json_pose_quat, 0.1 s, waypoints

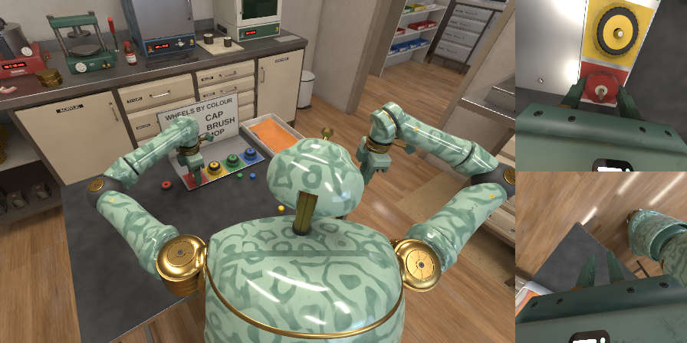R 442 -254 130, 0 0 -100, -100 0 0, 22. L 553 305 25, 0 1 -100, -85 -53 0, 55. Base. Camera -129 101 691, 73 -3 -68, -2 -100 2
{"right": {"position": [0.442, -0.254, 0.130], "rotation": [0.001, -0.706, 0.708, -0.001], "gripper": 0.022}, "left": {"position": [0.553, 0.305, 0.025], "rotation": [0.002, -0.875, 0.485, 0.002], "gripper": 0.055}, "base": [0.000, 0.000, 0.000]}

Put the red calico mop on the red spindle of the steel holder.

{"right": {"position": [0.442, -0.254, 0.129], "rotation": [0.002, -0.706, 0.708, -0.003]}, "left": {"position": [0.554, 0.305, 0.026], "rotation": [0.000, -0.875, 0.483, 0.005], "gripper": 0.064}}
